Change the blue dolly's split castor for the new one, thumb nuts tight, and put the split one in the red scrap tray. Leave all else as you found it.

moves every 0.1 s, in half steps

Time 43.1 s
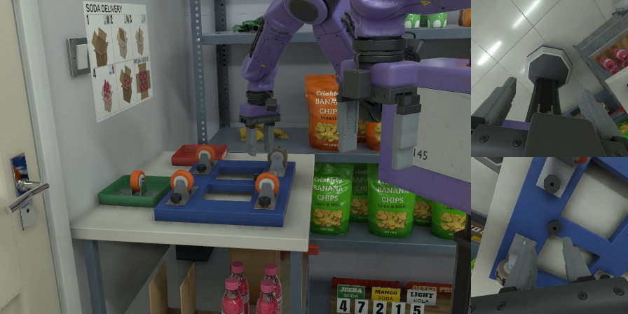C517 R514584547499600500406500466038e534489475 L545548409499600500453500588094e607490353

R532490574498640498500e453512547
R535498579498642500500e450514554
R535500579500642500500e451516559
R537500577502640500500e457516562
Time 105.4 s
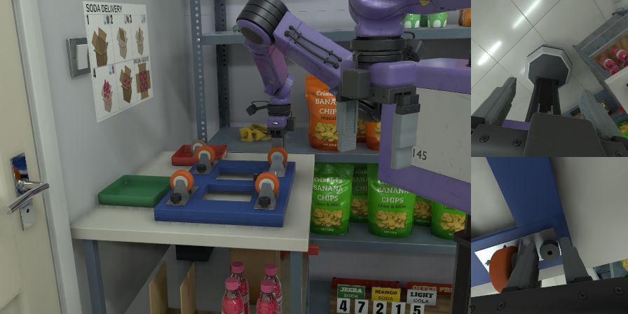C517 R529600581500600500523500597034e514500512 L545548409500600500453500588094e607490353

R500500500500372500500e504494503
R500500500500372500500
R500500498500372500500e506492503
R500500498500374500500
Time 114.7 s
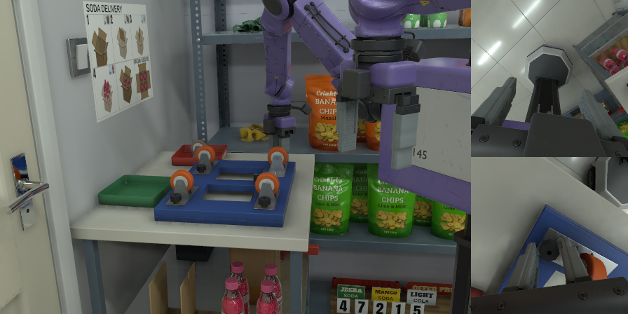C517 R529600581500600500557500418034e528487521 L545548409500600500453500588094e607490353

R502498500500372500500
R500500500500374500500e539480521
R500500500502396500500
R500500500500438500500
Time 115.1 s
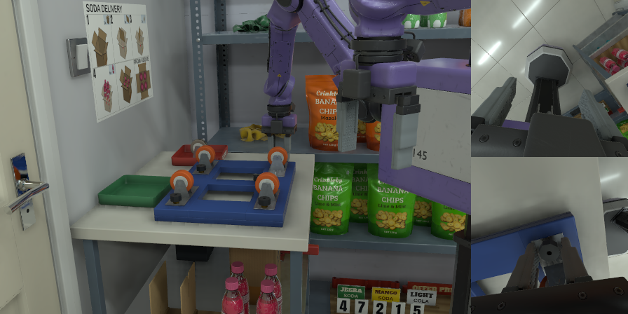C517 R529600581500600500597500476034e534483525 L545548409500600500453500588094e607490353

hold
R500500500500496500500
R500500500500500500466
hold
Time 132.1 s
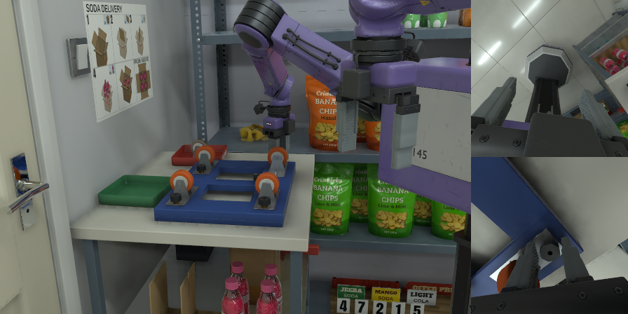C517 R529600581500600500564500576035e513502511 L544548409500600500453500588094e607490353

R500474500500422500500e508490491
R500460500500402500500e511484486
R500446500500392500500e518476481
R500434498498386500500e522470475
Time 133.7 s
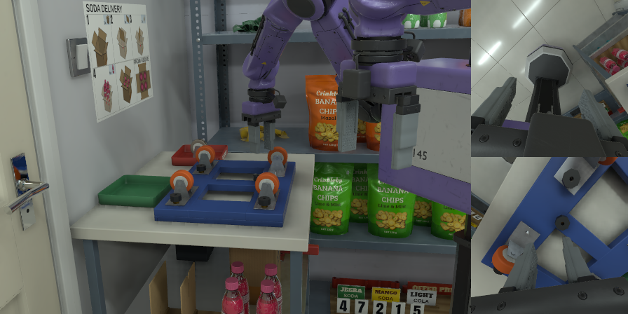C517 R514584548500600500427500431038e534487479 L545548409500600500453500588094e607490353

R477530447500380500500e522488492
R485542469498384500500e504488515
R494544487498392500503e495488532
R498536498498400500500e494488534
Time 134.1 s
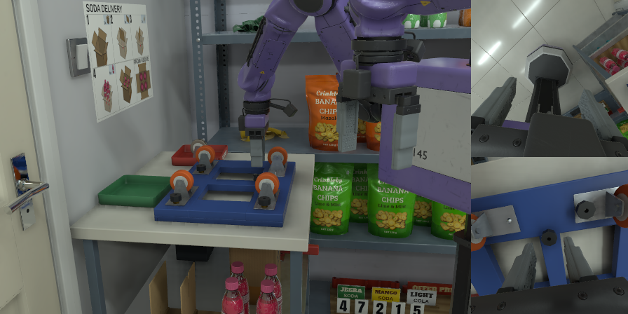C517 R512591542500600500489500401041e536485480 L544548409500600500453500588094e607490353

R500522500500422500500e500490526
R502510500500454500500e500494514
hold
hold
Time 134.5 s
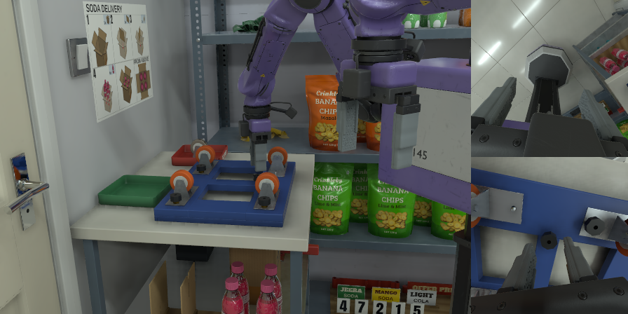C517 R512593542500600500517500401041e536484483 L545548409499600500453500588094e607490353

R500500500
hold
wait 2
R500508500500500500497
R500518502500500500496
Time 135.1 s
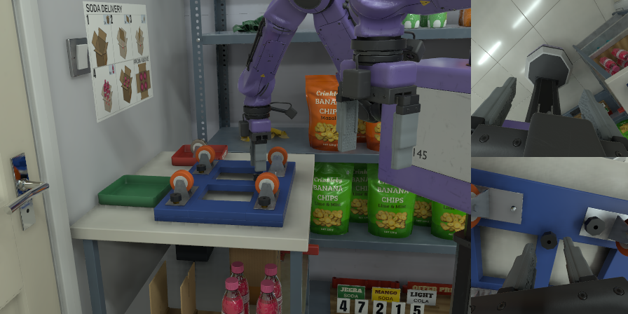C517 R512593542500600500517500401038e536484483 L545548409500600500453500588094e607490353

R498530502
R498534502
R500534500
R500528500
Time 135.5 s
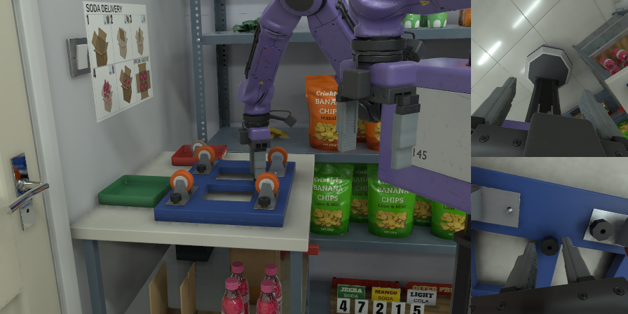C517 R511599543501600500517500401037e532485486 L544548409500600500453500588094e607490353

hold
R500506500
hold
R502500500500500502463
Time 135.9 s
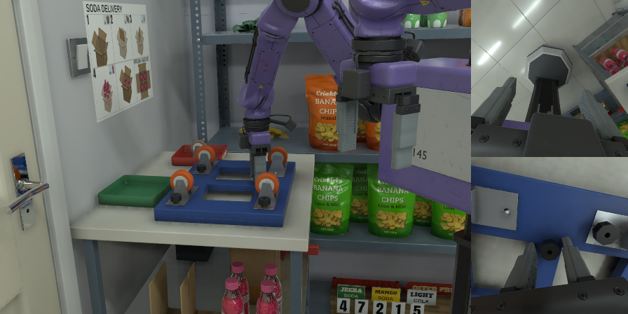C517 R511601543501600500517500401037e531486488 L544548409500600500453500588094e607490353

R500500500
hold
hold
hold
hold
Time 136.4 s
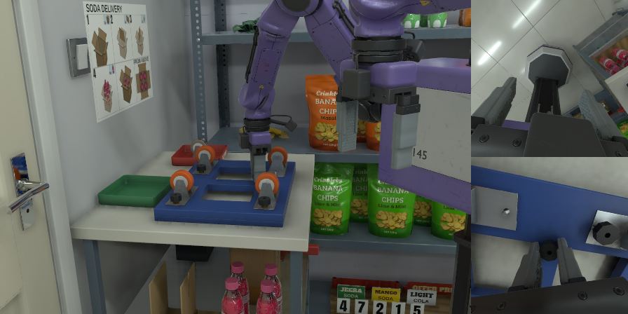C517 R511601543500600500517500401025e532485488 L544548409500600500453500588094e607490353

R500490500500468500500e507496495
R502478500500434500500
R506460503500404500500
R512448510500390500500e550466507
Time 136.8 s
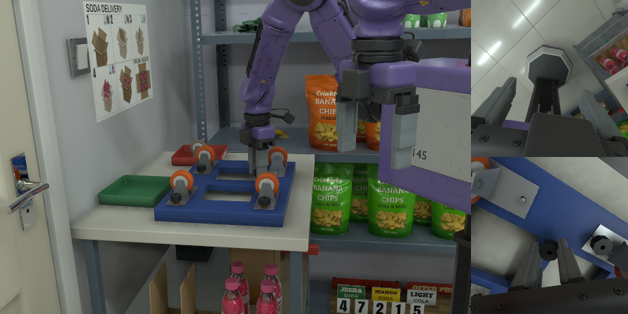C517 R512597543500600499554500416025e535483488 L544548409500600500453500588094e607490353

R529448529502382500500e551464523
R546460549502378500500e547464545
R553478556500378498500
R551492556500380498500
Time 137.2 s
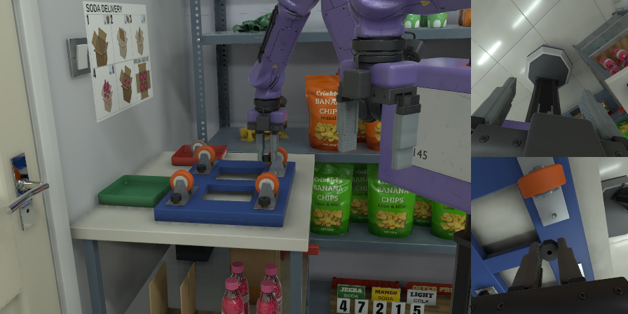C517 R519590551500600499597500475025e544476495 L545548409500600500453500588094e607490353

R539498543502388498500
R529500531502402500500e536484551
R516500515502436500500e522492528
R507500505
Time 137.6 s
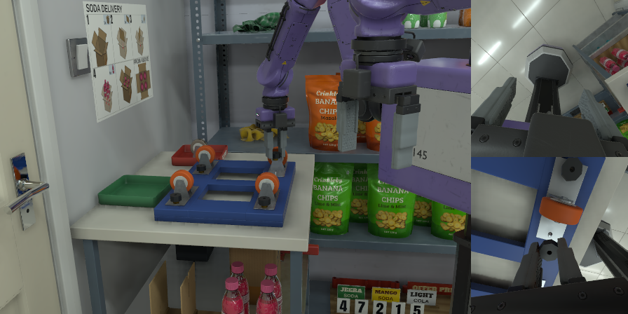C517 R524590556500600500596500528025e550473506 L545548409500600500453500588094e607490353

hold
hold
R500500500500500500500
R500502500
R500512500
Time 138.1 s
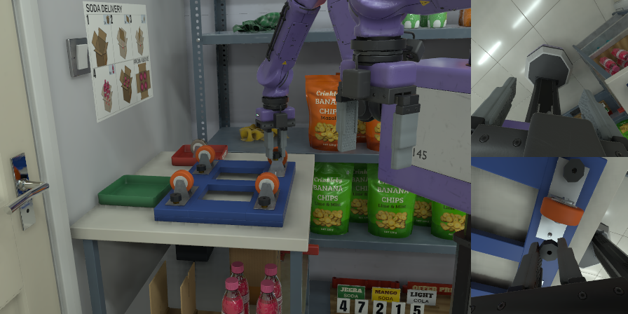C517 R524590556500600500596500529025e550473506 L544548409500600500453500588094e607490353

R500524500
R500536502
R500538502
R500532502
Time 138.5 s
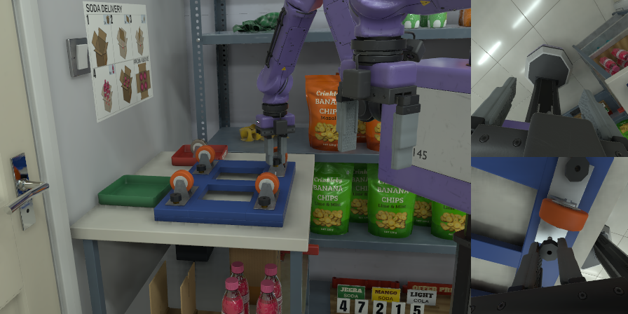C517 R524595556500600500596500529025e548474511 L544548409500600500453500588094e607490353

R500522500
R500516498
R500514498
hold
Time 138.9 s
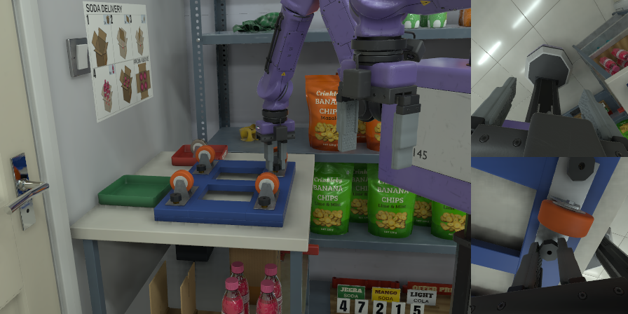C517 R524599556500600500596500529025e546475514 L545548409499600500453500588094e607490353

hold
R500502502
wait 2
R500502502500546500500
R500502502500592500500e465512468
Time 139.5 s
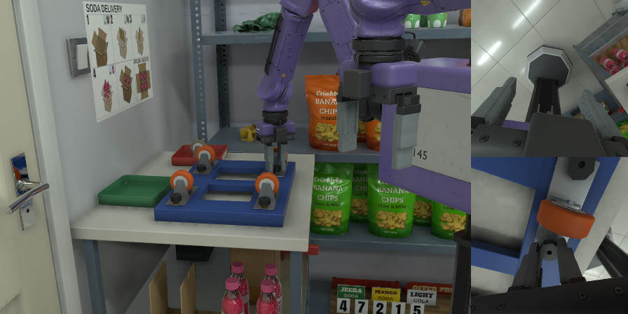C517 R524599556500600500597500524025e545475514 L545548409499600500453500588094e607490353

R500502502500628500500
R500502502500636500500
R500502502500638500500e455524456
R500502502500638500500
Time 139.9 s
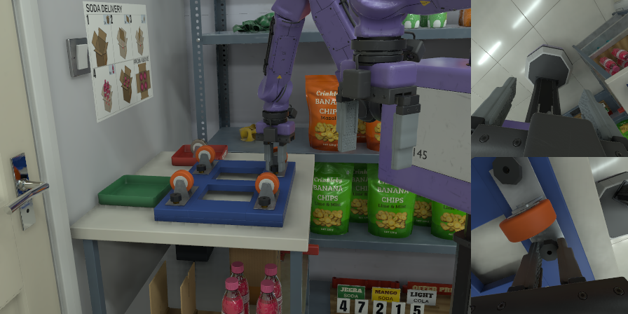C517 R524599556500600500585500447025e538478506 L545548409499600500453500588094e607490353

R500502502500636500500
R500502502500636500500e462528463
R500502502500636500500
R502502502500638500500
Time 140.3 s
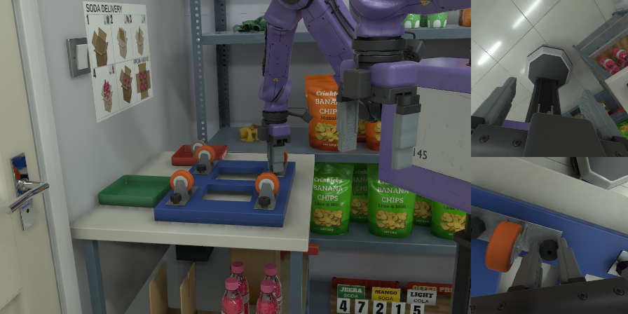C517 R524599556500600500518500402025e531483499 L545548409499600500453500588094e607490353

R500502502500638500500e471528471
R502502502500638500500
R500502500500638500500
R500502500500638500500e479524478
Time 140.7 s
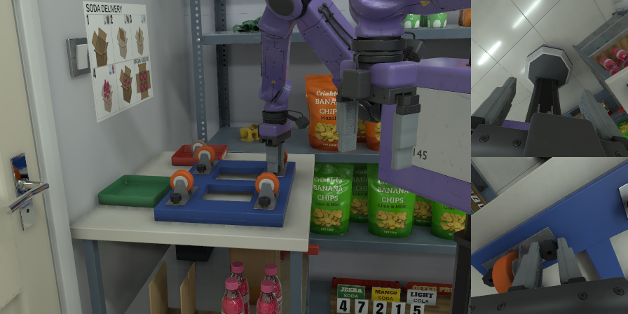C517 R524599556500600500439500421025e527487495 L544548409500600500453500588094e607490353

R500502500500638500500
R500502500500636500500e481524482
R500502500500636500500
R500502500500638500500e484520487
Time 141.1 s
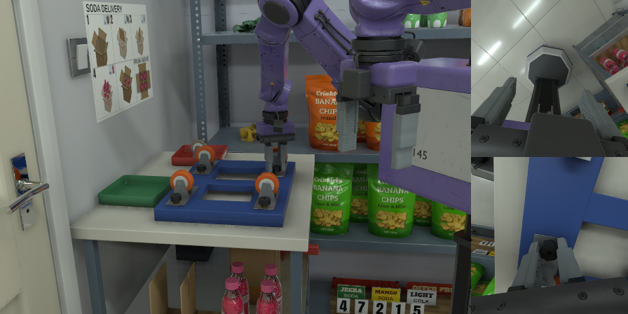C517 R524599556500600500400500492025e524491492 L545548409499600500453500588094e607490353

R500502500500638500500
R500502500500638500500e488518490
R500502500500636500500
R500502500500636500500e490516490
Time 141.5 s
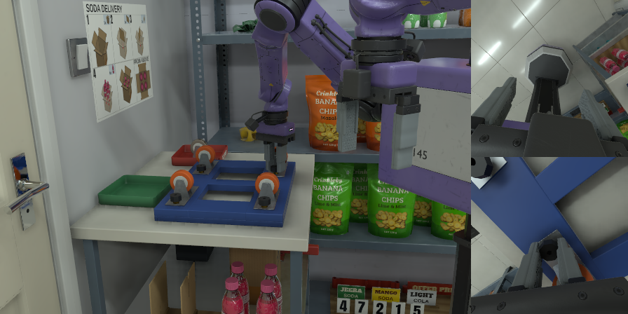C517 R524599556500600500428500569025e522493490 L545548409500600500453500588094e607490353

R500502500500638500500
R500502502500638500500e491514492
R500502502500638500500
R500502502500638500500e491512492
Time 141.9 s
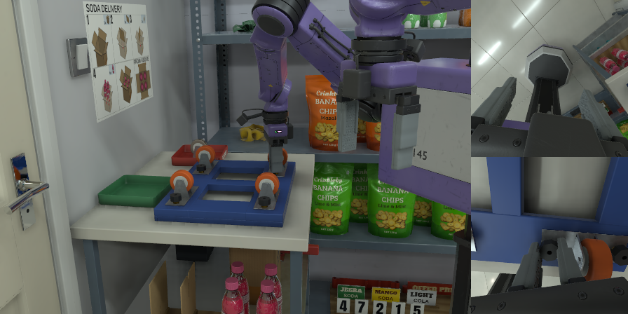C517 R524599556500600500503500600025e521495488 L545548409500600500453500588094e607490353

R500502502500638500500
R500502502500630500500e491510492
R500502502502590500500
R500502502502546500500
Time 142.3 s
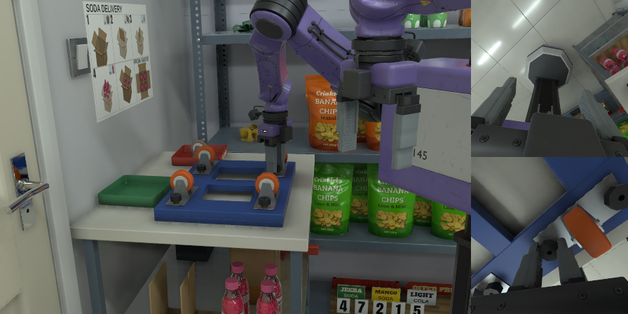C517 R524599556500600500571500570025e520497487 L545548409499600500453500588094e607490353

hold
hold
hold
R500502502500500500510
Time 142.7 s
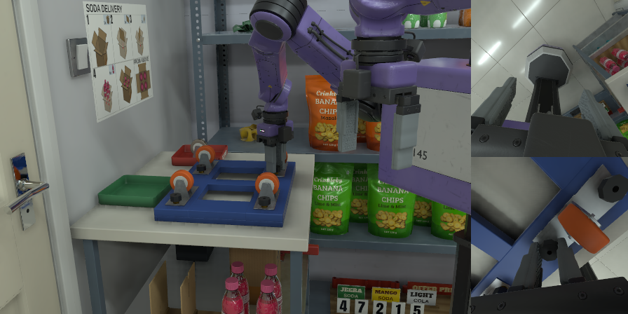C517 R524599556500600500575500566025e520497487 L545548409500600500453500588094e607490353

R500502502500500500509
R500502500500492500500
R500500500500456500500
R500498498500414500500e504494501
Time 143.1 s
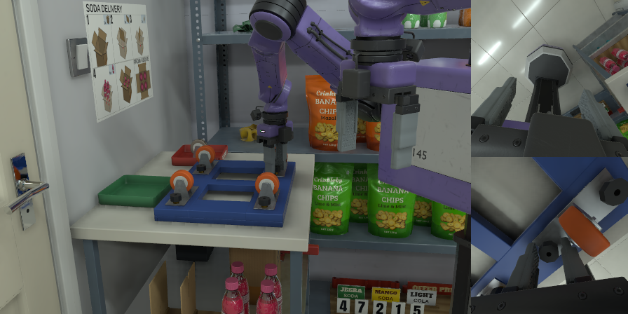C517 R524600556500600500570500571034e520497488 L544548409500600500453500588094e607490353

R500498500500384500500
R500500500500374500500e504494503
R500500500500374502500
R500500500500372500500e503494505
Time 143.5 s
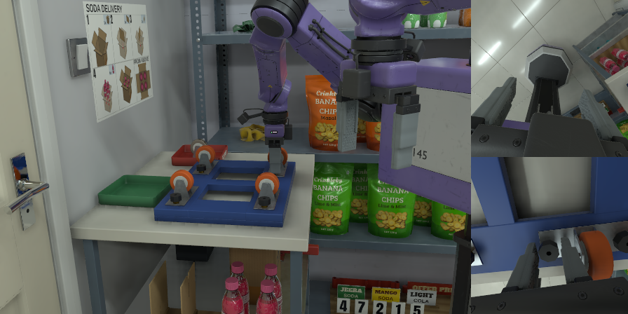C517 R524600556500600500504500600034e521495488 L544548409500600500453500588094e607490353

R500500500500372500500
R500500500500372500500e503494505
R500500500500374500500
R500500500500374500500e507492505
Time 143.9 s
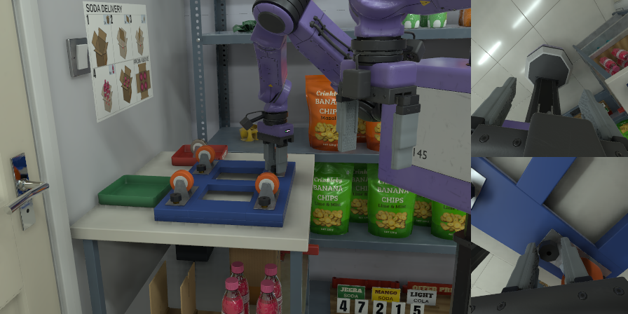C517 R524600556500600500432500574034e522494490 L545548409500600500453500588094e607490353

R500500500500372500500
R502500500500372500500e508488510
R500500500500372500500
R500500500500374500500e508488510
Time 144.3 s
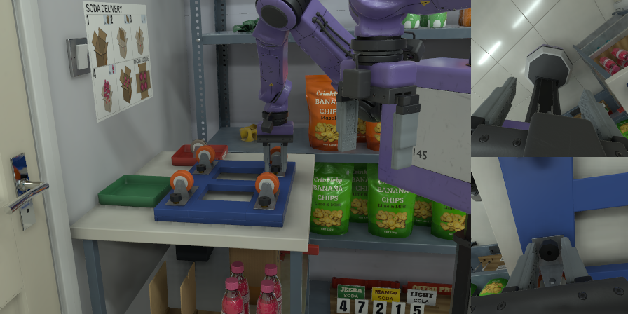C517 R524600556500600500400500504034e523491491 L545548409500600500453500588094e607490353

R500500500500374500500
R500500500500372500500e512486512
R500500500500372500500
R500500500500372500500
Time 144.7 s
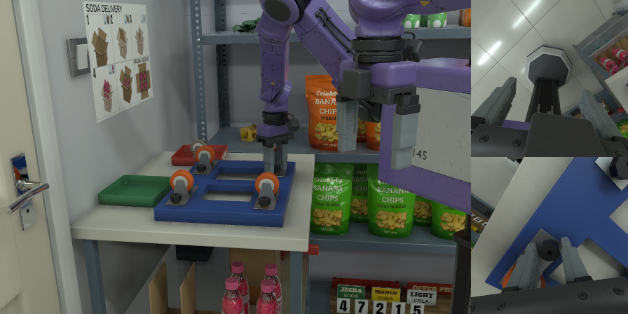C517 R524600556500600500426500432034e526488494 L544548409500600500453500588094e607490353

R500498500500372500500e517482517
R500498500500372500500
R500500500502374500500
R500500498502374500500e523478522
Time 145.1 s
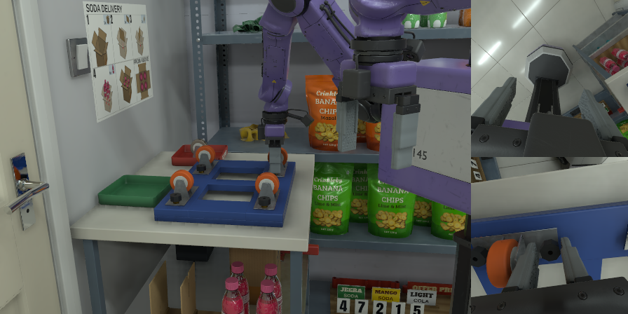C517 R524600556500600500496500400034e529485498 L544548409500600500453500588094e607490353

R502500498500374500500
R502500500500372498500
R500500500500372500500e529478529
R500500500502372500500
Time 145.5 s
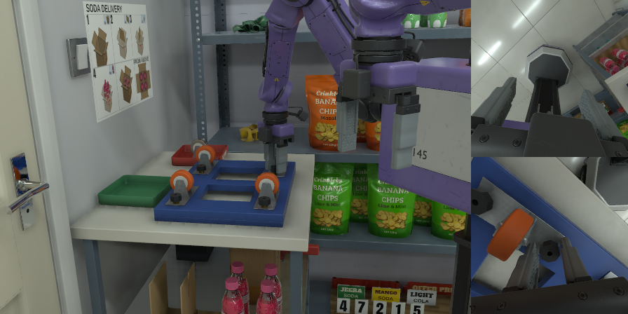C517 R524600556500600500568500426034e534481503 L545548409500600500453500588094e607490353

R500500500500374500500
R500500500500380500500
R500498500500416500500e522488524
R500500500
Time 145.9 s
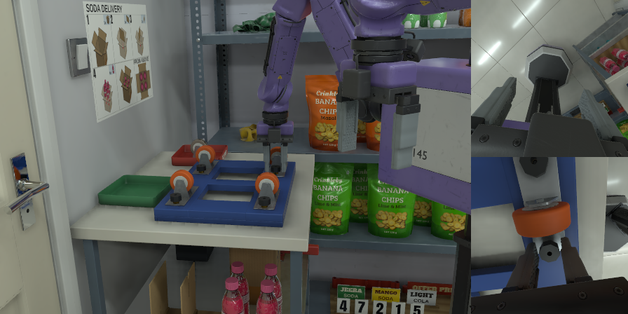C517 R524600556500600499599500489034e540477509 L545548409500600500453500588094e607490353

hold
R500500500502500500466
hold
R500498500500500500500
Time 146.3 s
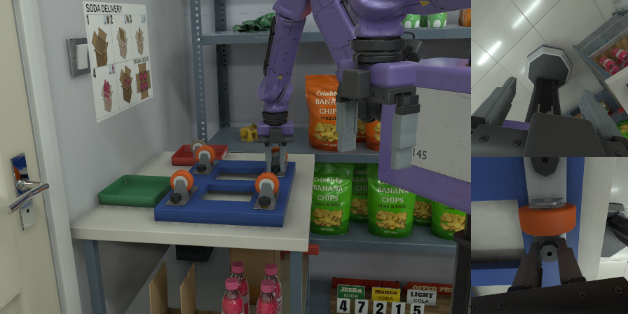C517 R524600556500600500600500494025e540477509 L544548409500600500453500588094e607490353

hold
R500500500500508500500
R500500500500546500500
R500500500500592500500
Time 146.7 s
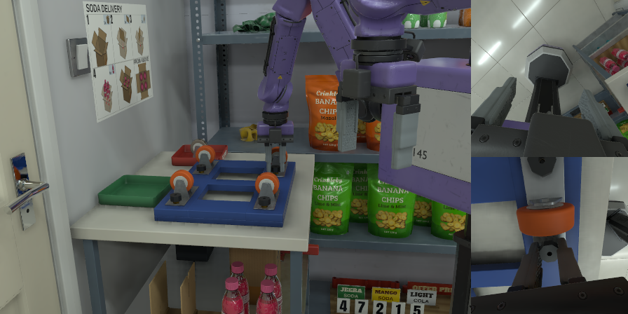C517 R524600556500600500599500486025e540477509 L545548409500600500453500588094e607490353

R500500500500622500500e464522459
R500500500500634500500
R500500500500636500500
R500500500500636500500e464526463
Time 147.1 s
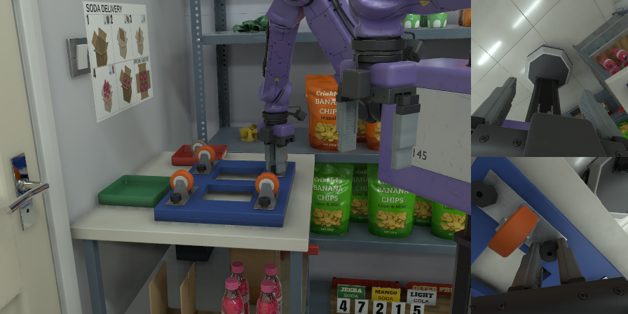C517 R524600556500600500560500420025e534481502 L544548409500600500453500588094e607490353

R500500500500636500500
R500500502500636500500
R500500502500636500500e474526473
R500500502500636500500
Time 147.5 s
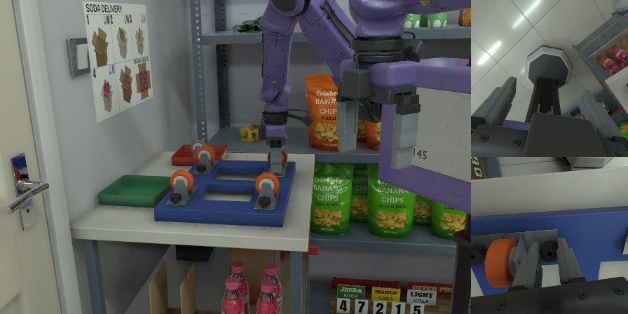C517 R524600556500600500481500402025e528486497 L545548409500600500453500588094e607490353

R500500502500636500500e478526476
R500500502500636500500
R500500502500636500500e481520480
R500500502500636500500
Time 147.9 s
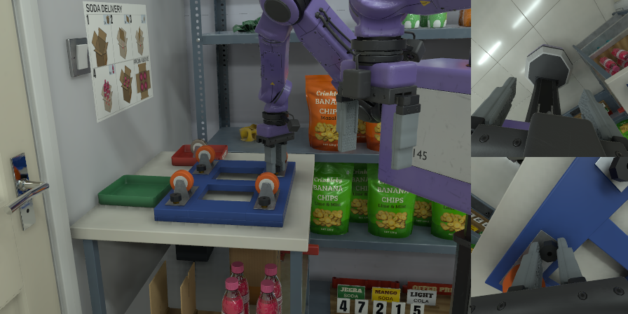C517 R524600556500600500414500448025e525490493 L545548409500600500453500588094e607490353

R500500502500636500500e484518485
R500500502500636500500
R500500502500636500500e488516488
R500500502500636500500
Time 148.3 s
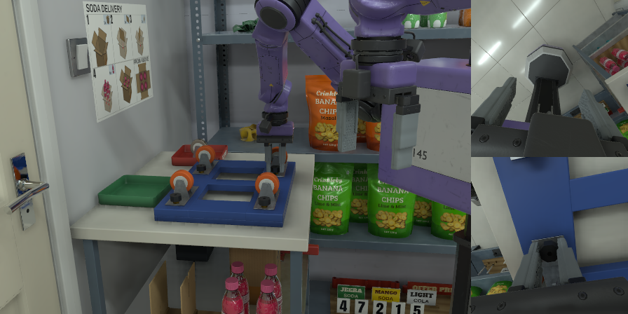C517 R524600556500600500404500529025e523492490 L544548409500600500453500588094e607490353

R500500502500636500500e490514490
R502500502500636500500
R502500502500636500500e492512490
R502500502500636500500
